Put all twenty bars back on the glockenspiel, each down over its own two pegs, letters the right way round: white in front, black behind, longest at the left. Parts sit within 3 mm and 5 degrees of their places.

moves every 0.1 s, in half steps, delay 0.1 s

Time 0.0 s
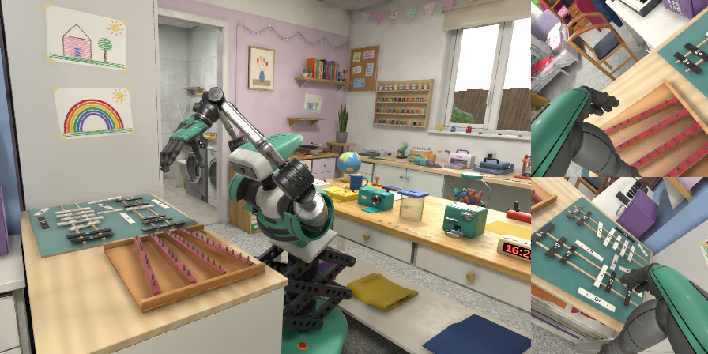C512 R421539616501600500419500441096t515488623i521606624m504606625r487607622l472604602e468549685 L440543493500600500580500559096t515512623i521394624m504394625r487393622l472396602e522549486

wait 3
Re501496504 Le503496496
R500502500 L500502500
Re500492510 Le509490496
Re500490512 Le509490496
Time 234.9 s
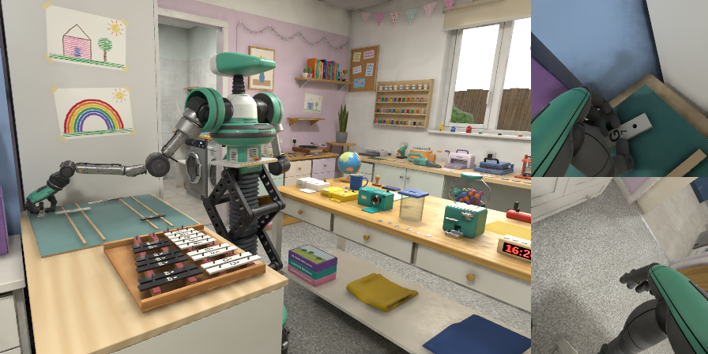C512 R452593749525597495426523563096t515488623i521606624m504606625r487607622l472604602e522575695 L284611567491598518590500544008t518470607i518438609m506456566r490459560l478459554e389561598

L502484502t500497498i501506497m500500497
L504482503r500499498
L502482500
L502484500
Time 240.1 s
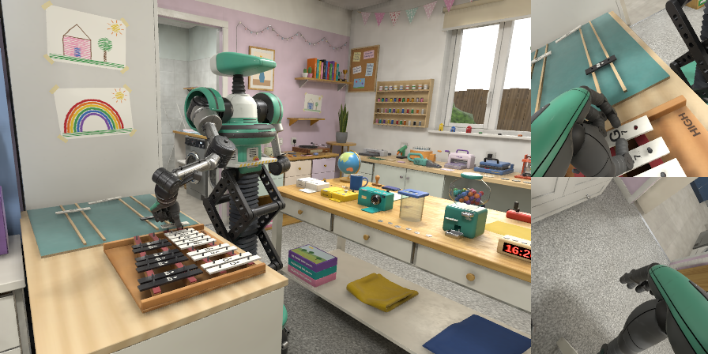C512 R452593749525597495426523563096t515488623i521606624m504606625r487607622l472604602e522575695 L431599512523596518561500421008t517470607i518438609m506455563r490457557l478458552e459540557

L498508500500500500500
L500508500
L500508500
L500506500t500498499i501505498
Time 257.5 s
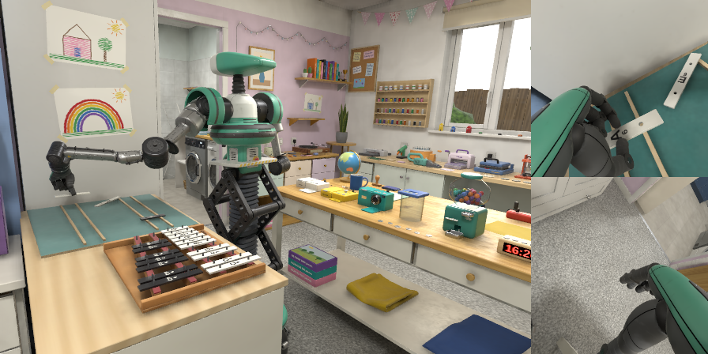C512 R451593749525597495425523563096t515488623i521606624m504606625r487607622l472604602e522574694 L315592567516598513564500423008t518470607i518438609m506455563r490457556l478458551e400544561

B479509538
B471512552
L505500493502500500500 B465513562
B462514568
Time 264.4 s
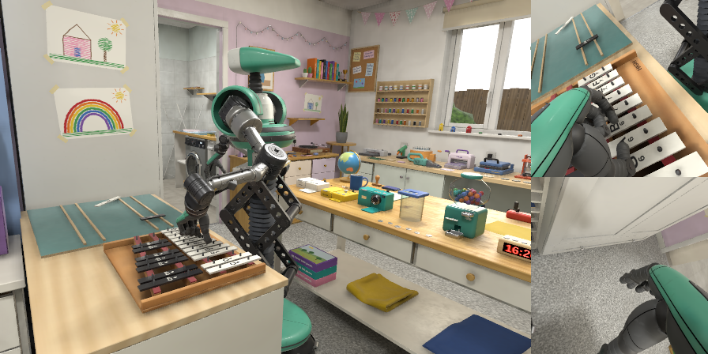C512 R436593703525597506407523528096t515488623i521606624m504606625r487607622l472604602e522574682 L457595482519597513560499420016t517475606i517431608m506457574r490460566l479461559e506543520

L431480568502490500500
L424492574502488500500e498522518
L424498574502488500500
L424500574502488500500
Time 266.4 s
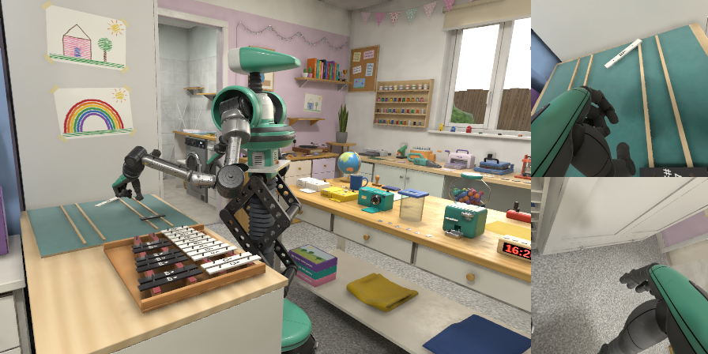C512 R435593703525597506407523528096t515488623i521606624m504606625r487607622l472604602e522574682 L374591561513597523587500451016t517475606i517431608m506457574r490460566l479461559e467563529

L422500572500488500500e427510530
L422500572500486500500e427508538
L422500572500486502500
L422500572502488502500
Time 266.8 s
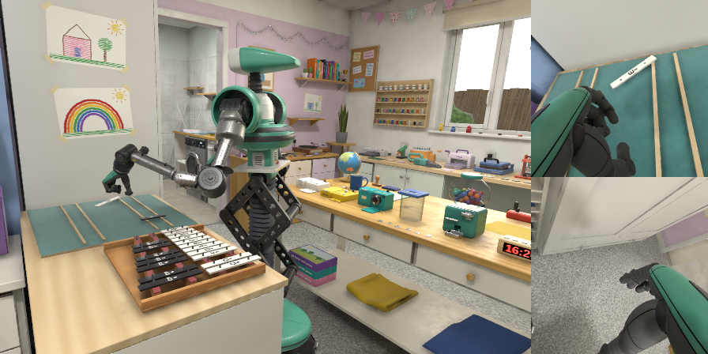C512 R435593703525597506407523528096t515488623i521606624m504606625r487607622l472604602e522574682 L357591577511597523591500458016t517475606i517431608m506457574r490460566l479461559e450564537

L422502572502488500500
L422506572500488500500
L423512568500488502500
L433530560500490502500
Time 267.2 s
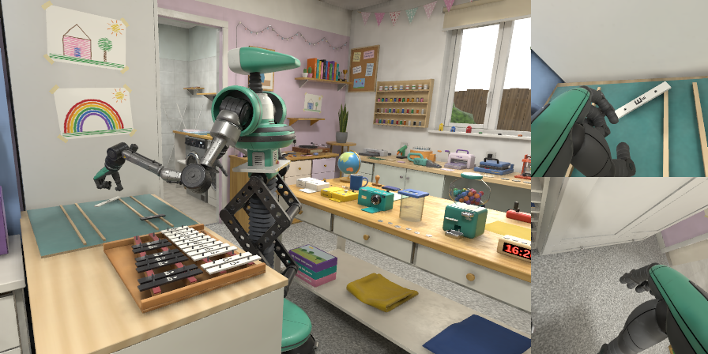C512 R435593703525597506407523528096t515488623i521606624m504606625r487607622l472604602e522574682 L343591591510596525594500465016t517475606i517431608m506457574r490460566l479461559e438563546

L450546547500492502500
L472546527
L490534510
L498520500
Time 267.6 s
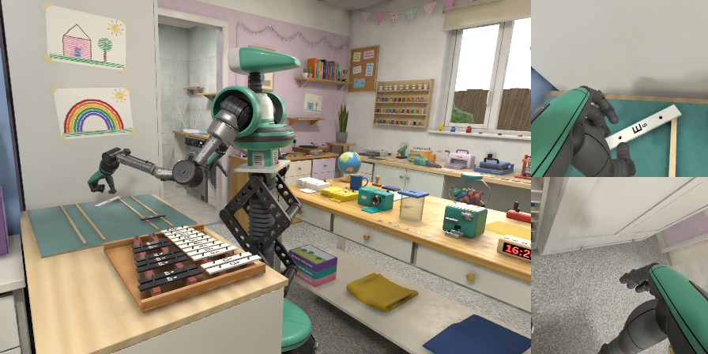C512 R435593703525597506407523528096t515488623i521606624m504606625r487607622l472604602e522574682 L331599602508596525595500470016t517475606i517431608m506457574r490460566l479461559e430562556

hold
hold
hold
L498508510
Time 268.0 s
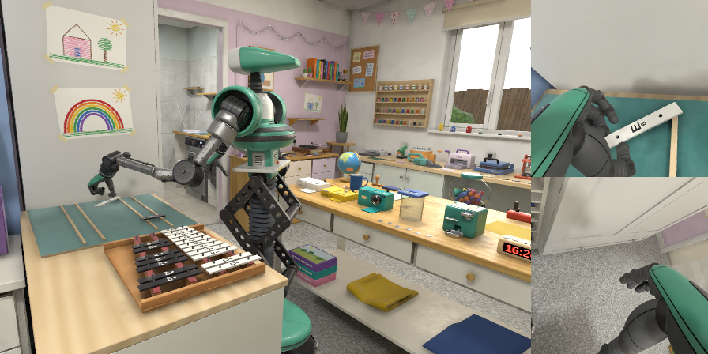C512 R435593703525597506407523528096t515488623i521606624m504606625r487607622l472604602e522574682 L331601602507597525595501470016t517475606i517431608m506457574r490460566l479461559e431562556

L498518522500500498500
L496526532
L495530536
L495530525
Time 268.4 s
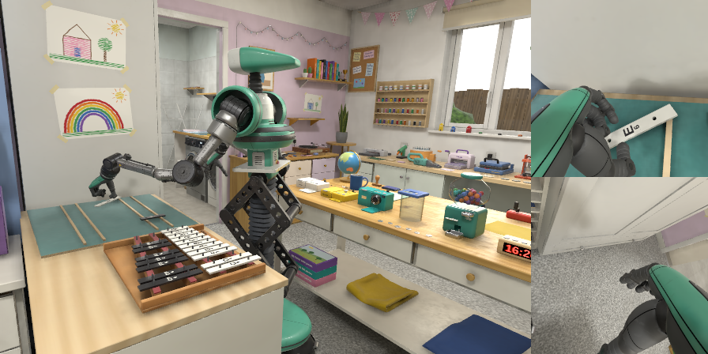C512 R435593703525597506407523528096t515488623i521606624m504606625r487607622l472604602e522574682 L331605607508596525595500470016t517475606i517431608m506457574r490460566l479461559e429562561

L498526512
L500514502500500500500
L502504500
hold
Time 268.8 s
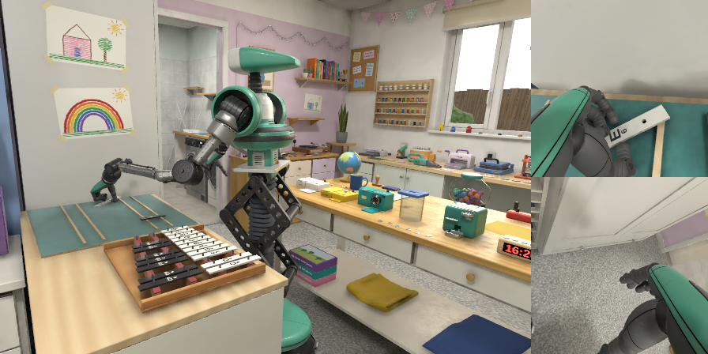C512 R435593703525597506407523528096t515488623i521606624m504606625r487607622l472604602e522574682 L330609609508596525595500470016t517475606i517431608m506457574r490460566l479461559e429562562

Lt500497500i500503500
L500500500t500495500i500505500
hold
Li500505500
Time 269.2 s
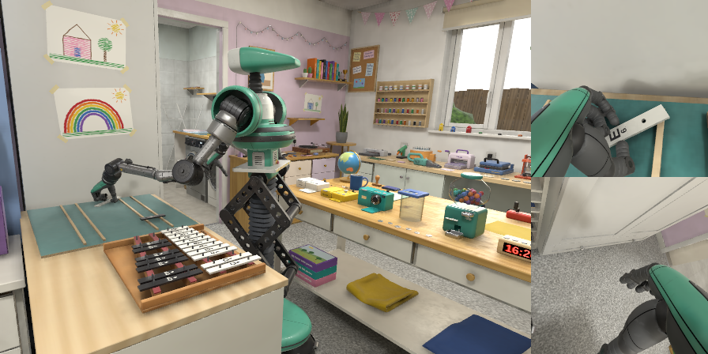C512 R435593703525597506407523528096t515488623i521606624m504606625r487607622l472604602e522574682 L330609609508596525595500470010t517471606i518435608m506457574r490460566l479461559e429562562

Lt500498500i500505500
Li500505500
Lt500501499i500501499
Lt501497497i501504497m500500498r500499498l500500498
Lt501493497i501507496m500500497r500500497
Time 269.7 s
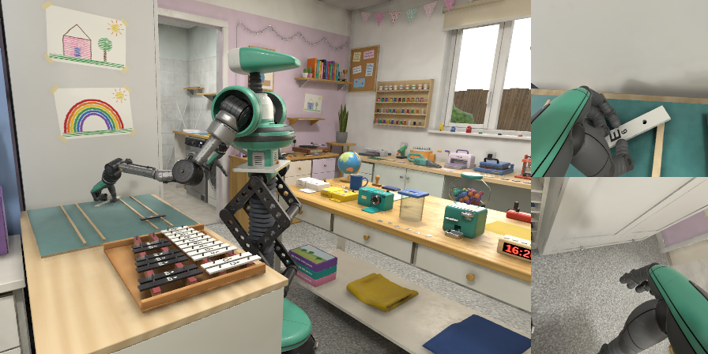C512 R435593703525597506407523528096t515488623i521606624m504606625r487607622l472604602e522574682 L330609609508596525595500470008t517471606i518438608m507457574r490460566l479461559e429562562

Lt501495498i501505498m500500497r500500497l501500497
Lt500493497i501508497m500500497r500500497
Lt501493497m500500497r500500497l501499498
Lt501492497i502510496m500500497r500500497l500500498
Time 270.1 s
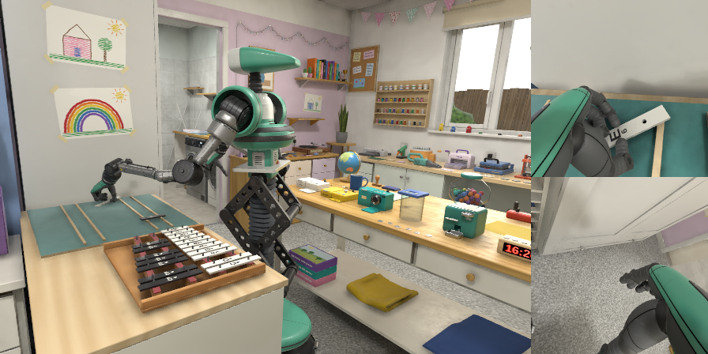C512 R435593703525597506407523528096t515488623i521606624m504606625r487607622l472604602e522574682 L330609609508596525595500470007t517470606i518438608m507457570r490460562l479461556e429562562

hold
Lt501491496i502511495m500500497r500499497l500500498
L500500500
L500488500m500500497r500499498l500499498
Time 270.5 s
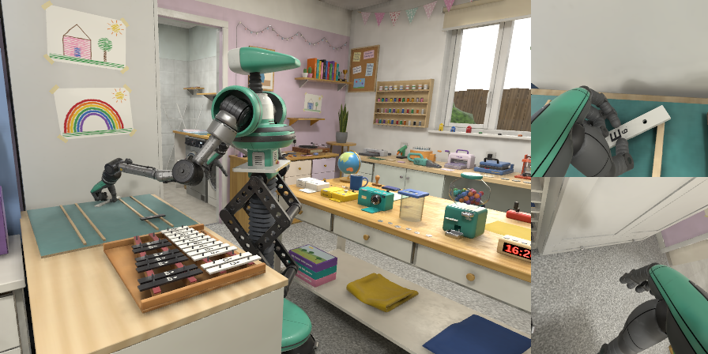C512 R435593703525597506407523528096t515488623i521606624m504606625r487607622l472604602e522574682 L330609609508596525595500470007t518470607i518438608m507456566r490459558l479461553e429562562

L502472498
L510444492
L520426480500502500500i502510495m500499498r500499499l500499499
L543430458500506500500
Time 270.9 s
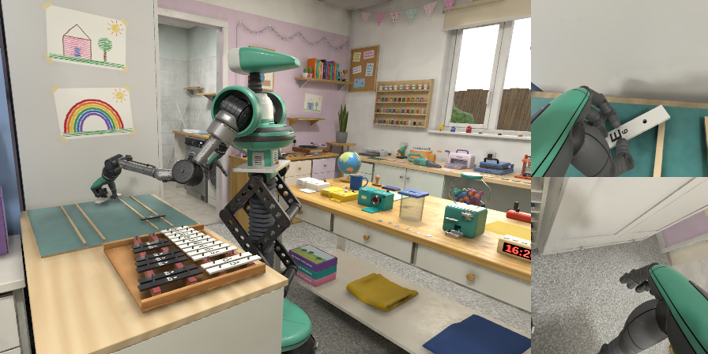C512 R435593703525597506407523528096t515488623i521606624m504606625r487607622l472604602e522574682 L332601608508596525595500470007t518470607i518438608m507456564r490459557l478460552e430562559

L563448439500510500500
L574472427498510500500m500499500r499499499l500499499
L577488424498510498500e565512440
L579498422500512498500
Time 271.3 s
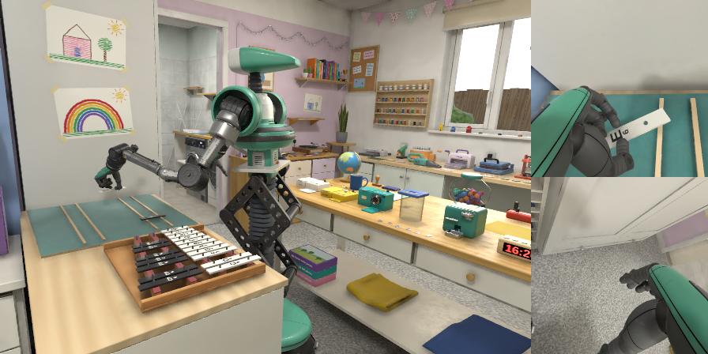C512 R435593703525597506407523528096t515488623i521606624m504606625r487607622l472604602e522574682 L345592595509597524594500465008t518470607i518438608m507455563r490458556l478458551e442565545

L579500422500512498500
L579500420498510500500
L579500420498510500500
L581500422500512498500
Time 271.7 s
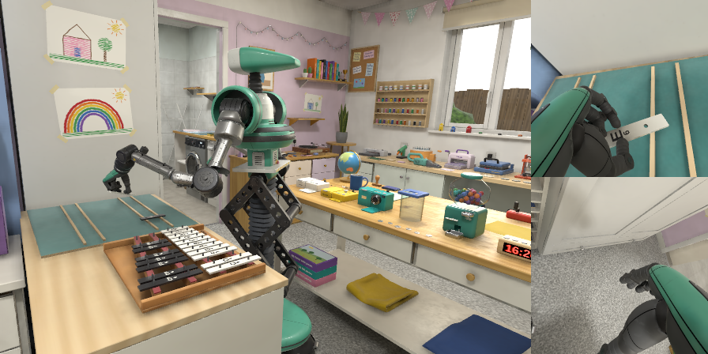C512 R435593703525597506407523528096t515488623i521606624m504606625r487607622l472604602e522574682 L362592578510597523591500458008t518470607i518439608m507455563r489457556l478458551e459565533

L579498422500512498500
L579500422498512498500
L579500420498510500500
L579500420500510500500
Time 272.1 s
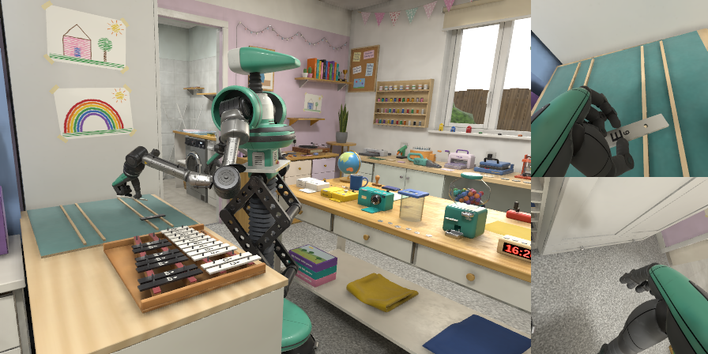C512 R435593703525597506407523528096t515488623i521606624m504606625r487607622l472604602e522574682 L379592561512597522587500451008t518470607i518439608m507455563r489457556l478458551e476561527

L577500420500510498500
L577500420498512498500
L577500420498512500500
L579500420500510500500
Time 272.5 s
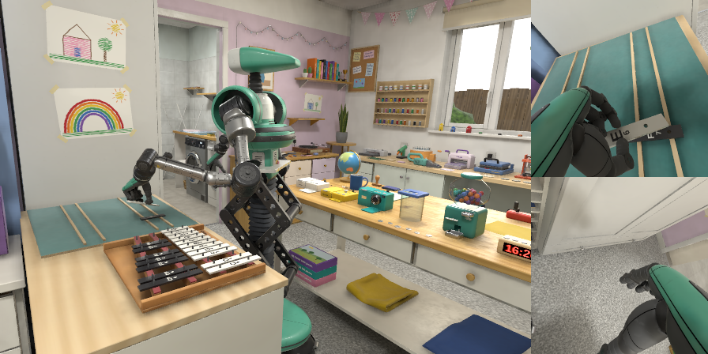C512 R435593703525597506407523528096t515488623i521606624m504606625r487607622l472604602e522574682 L395591543513597520584500445008t518470607i518439608m507455563r489457556l478458551e491558526

L579500420500510498500
L579500420498510498500
L577502420498510498500
L577500420500510500500
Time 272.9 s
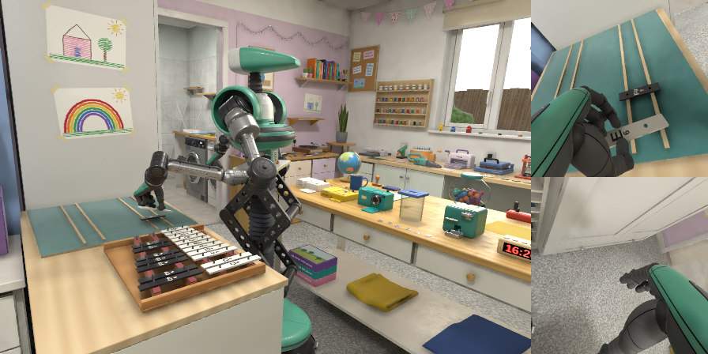C512 R435593703525597506407523528096t515488623i521606624m504606625r487607622l472604602e522574682 L413591526514597519580500440008t518470607i518439608m507455563r489457556l478458551e501553527

L578500418500510500500
L580500418500510498500
L580500418500512498500
L577500420500512500500
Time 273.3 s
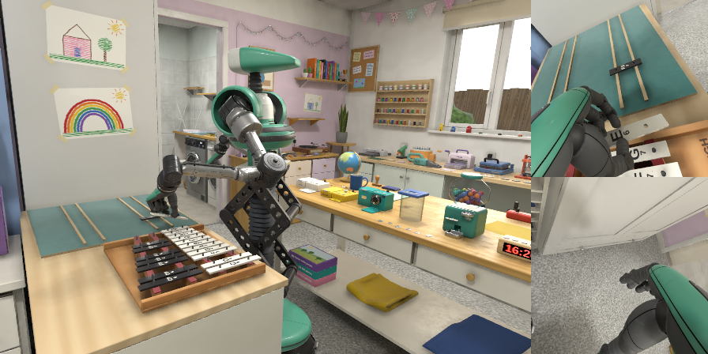C512 R435593703525597506407523528096t515488623i521606624m504606625r487607622l472604602e522574682 L427591511515597518576500435008t518470607i518439608m507455563r489457556l478458551e506550527

L577500420498510500500
L577500420498508500500
L577500420500510500500
L577500420498510500500
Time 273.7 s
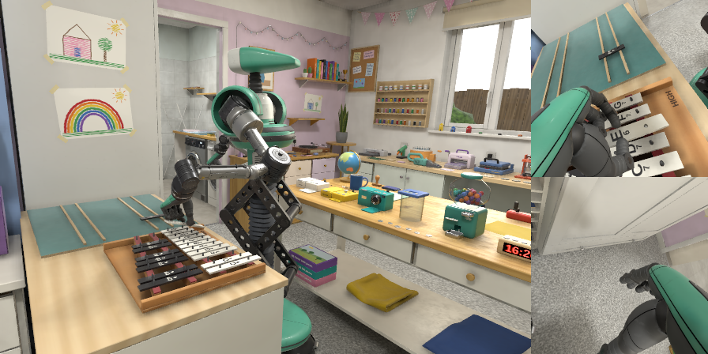C512 R435593703525597506407523528096t515488623i521606624m504606625r487607622l472604602e522574682 L446592492516597517570501429008t518470607i518439608m507455563r489457556l478458551e509543523

L577500420498510500500
L577500420498510500500
L575502419498510500500
L570508424498510500500
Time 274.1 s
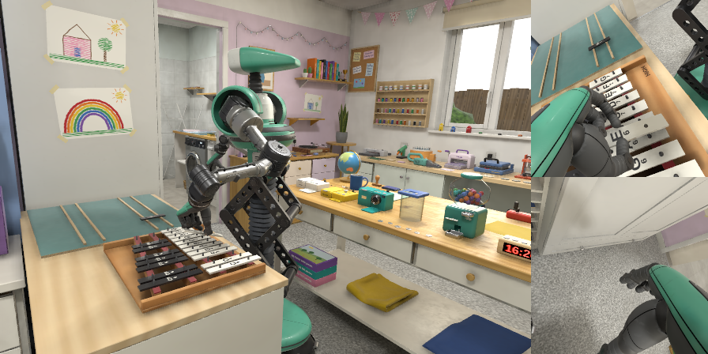C512 R435593703525597506407523528096t515488623i521606624m504606625r487607622l472604602e522574682 L463592475517597515565501424008t518470607i518439608m507455563r489457556l478458551e507537517

L562512433498508498500
L542518453498506498500
L523520476
L510512490498502500500
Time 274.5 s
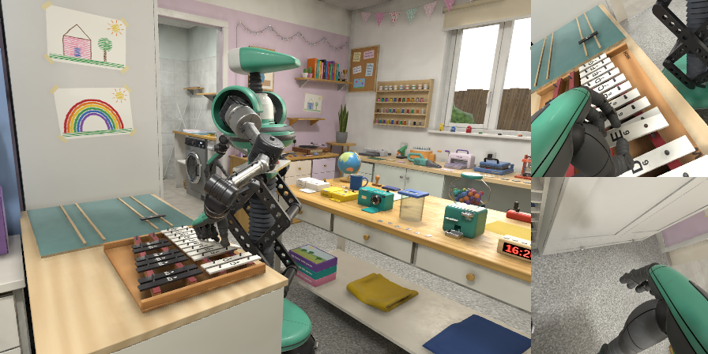C512 R435593703525597506407523528096t515488623i521606624m504606625r487607622l472604602e522574682 L475595463518597514561501421008t518470607i518439608m507455563r489457556l478458551e500533511

hold
hold
hold
hold
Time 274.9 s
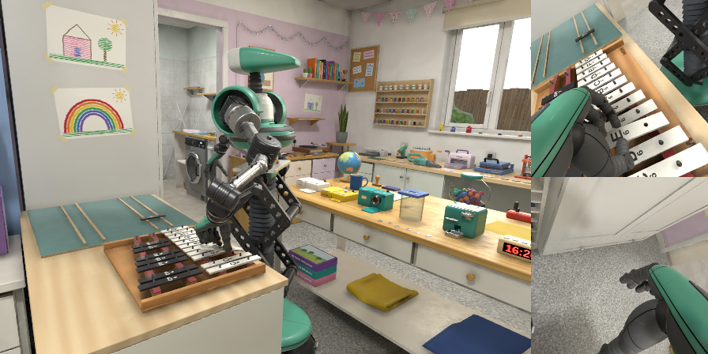C512 R435593703525597506407523528096t515488623i521606624m504606625r487607622l472604602e522574682 L476596463518597514561500421008t518470607i518439608m507455563r489457556l478458551e500533511

hold
L500492500t500490495
L500482502
L500478502
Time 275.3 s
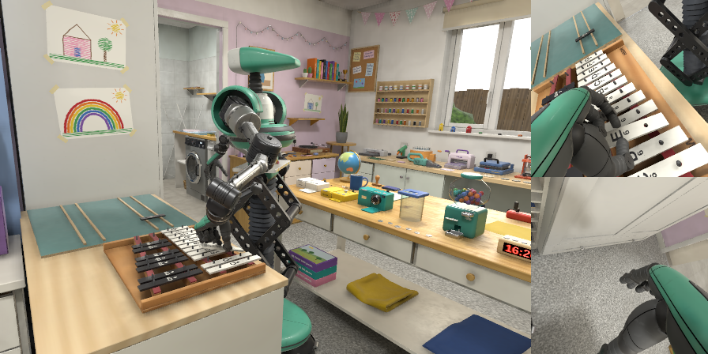C512 R435593703525597506407523528096t515488623i521606624m504606625r487607622l472604602e522574682 L476594463518597514561500421008t518470607i518439608m507455563r489457556l478458551e501532511

L500480500
L500486500
hold
hold
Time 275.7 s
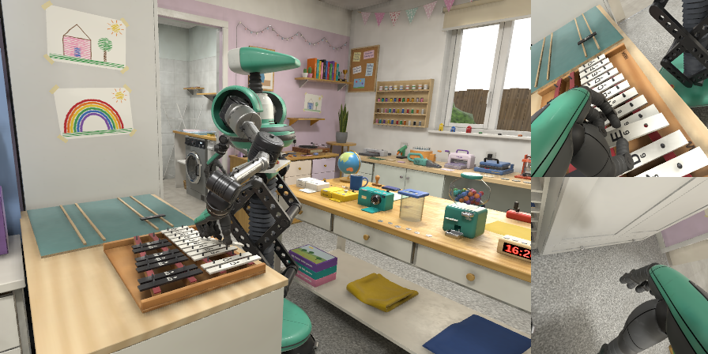C512 R435593703525597506407523528096t515488623i521606624m504606625r487607622l472604602e522574682 L476591463518597514561500421008t518470607i518439608m507455563r489457556l478458551e502532511

hold
L500500500 B497502505
B491507518
B483513535
B477518549
